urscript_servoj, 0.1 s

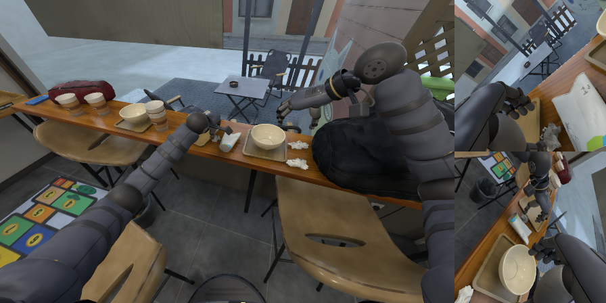R joints 69 49 -37 106 82 -90 -27, 543 -223 1211, 29 -15 -95, 37 93 -4, 80, tips 15 -1 125, 21 94 125, 4 94 125, -12 95 122, -27 95 106. L joints 52 14 -43 85 15 -67 27, 703 57 1057, 34 1 -94, -91 27 -32, 50, tips 15 -15 124, 21 -79 126, 4 -80 125, -13 -80 122, -28 -82 109. Torso joints 779. Base. Head 0 45. Camera 132 0 1493, 71 0 -71, 0 -100 0
servoj([1.1971, 0.8482, -0.6407, 1.8505, 1.4276, -1.5703, -0.4781]) # right
rq_move(43) # right
set_thumb([0.015, -0.001, 0.125]) # right
set_index([0.021, 0.094, 0.125]) # right
set_middle([0.004, 0.094, 0.125]) # right
set_ring([-0.012, 0.095, 0.122]) # right
set_little([-0.027, 0.095, 0.106]) # right
servoj([0.9072, 0.2463, -0.7592, 1.4914, 0.2616, -1.1746, 0.4680]) # left
rq_move(123) # left
set_thumb([0.015, -0.015, 0.124]) # left
set_index([0.021, -0.079, 0.126]) # left
set_middle([0.004, -0.080, 0.125]) # left
set_ring([-0.013, -0.080, 0.122]) # left
set_little([-0.028, -0.082, 0.109]) # left
set_torso([0.779])
set_base([0.000, 0.000, 0.0000])
set_head([0.0010, 0.7847])

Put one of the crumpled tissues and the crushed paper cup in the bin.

servoj([1.1964, 0.8491, -0.6402, 1.8511, 1.4278, -1.5698, -0.4778]) # right
set_thumb([0.015, 0.000, 0.125]) # right
servoj([0.8625, 0.2504, -0.7686, 1.4751, 0.2307, -1.1190, 0.4789]) # left
set_thumb([0.015, -0.014, 0.124]) # left
set_index([0.022, -0.079, 0.126]) # left
set_middle([0.004, -0.079, 0.125]) # left
set_little([-0.027, -0.082, 0.109]) # left
set_base([0.000, 0.000, -0.0004])
